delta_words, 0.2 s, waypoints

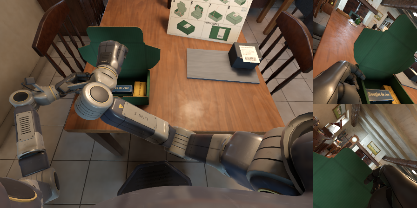R -134 355 388, 13 73 67, -5 -67 74, 39, tips 16 10 125, 15 83 126, 6 44 73, -10 40 65, -21 39 59. L -268 497 376, 95 31 0, 0 0 -100, 42, tips 15 -8 124, 15 -85 125, 7 -44 74, -10 -40 66, -22 -39 60. Base. Head -9 60. Camera 1338, 0 87 49, 100 0 0

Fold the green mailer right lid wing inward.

R right 10 up 20 away 6 tipaway 8 ccw 3 tipleft 4 open 10t500493500i500508500m500500502r500500502l500500502 L down 12 tipaway 0 close 1t500500500i499500500m500500500r500500500l500500500 B500500500
